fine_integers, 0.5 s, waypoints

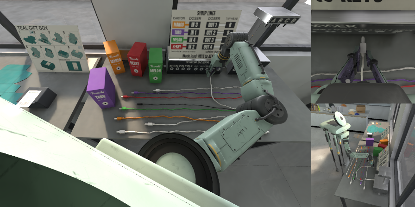R 899 -87 66, 20 8 -98, 39 -92 0, 15. Base. Head 24 57. Camera 220 29 555, 50 22 -84, 41 -91 0
89854,-8652,6574,-30200,-6159,-3271,1514,0,0,0,4191,9929

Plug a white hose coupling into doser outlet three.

90409,-8386,6538,-30201,-6185,-3283,907,13,-21,-1,4211,9907
